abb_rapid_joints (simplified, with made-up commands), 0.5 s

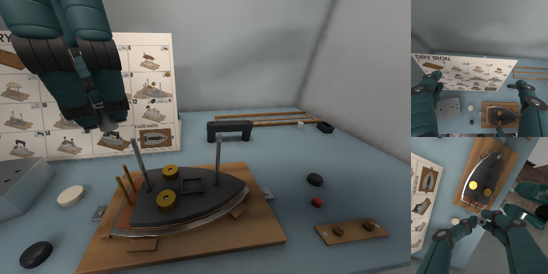R joints 125 30 -92 104 -65 70 66, 331 66 184, -4 0 -100, -89 -46 3, 4, tips 0 -10 145, 12 11 146, -12 11 147. L joints 116 69 -68 99 -88 89 -32, 538 182 403, 50 -6 -86, -1 -100 6, 126, tips 0 75 145, 12 -74 147, -12 -74 147. Torso joints 472. Base. Head -8 32. Camera 196 -13 226, 84 -12 -53, -14 -99 0
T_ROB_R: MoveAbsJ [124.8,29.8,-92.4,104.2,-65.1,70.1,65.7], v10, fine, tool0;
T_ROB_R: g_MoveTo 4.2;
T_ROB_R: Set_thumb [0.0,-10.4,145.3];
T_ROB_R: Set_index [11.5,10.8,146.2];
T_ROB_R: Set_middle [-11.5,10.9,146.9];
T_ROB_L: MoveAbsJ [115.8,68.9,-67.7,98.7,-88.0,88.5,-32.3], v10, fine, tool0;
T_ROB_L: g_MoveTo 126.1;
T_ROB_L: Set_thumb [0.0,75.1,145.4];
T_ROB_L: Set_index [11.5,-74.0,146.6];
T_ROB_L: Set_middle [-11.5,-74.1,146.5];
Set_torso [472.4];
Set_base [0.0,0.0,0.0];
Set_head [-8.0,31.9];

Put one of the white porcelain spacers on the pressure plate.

T_ROB_R: MoveAbsJ [123.5,30.9,-93.5,105.6,-66.7,69.5,64.7], v40, fine, tool0;
T_ROB_R: g_MoveTo 0.0;
T_ROB_R: Set_thumb [0.0,-3.3,142.4];
T_ROB_R: Set_index [11.5,5.8,143.9];
T_ROB_R: Set_middle [-11.5,4.9,143.9];
T_ROB_L: MoveAbsJ [115.8,68.8,-67.7,98.7,-88.0,88.6,-32.3], v10, fine, tool0;
Set_head [-8.1,31.8];
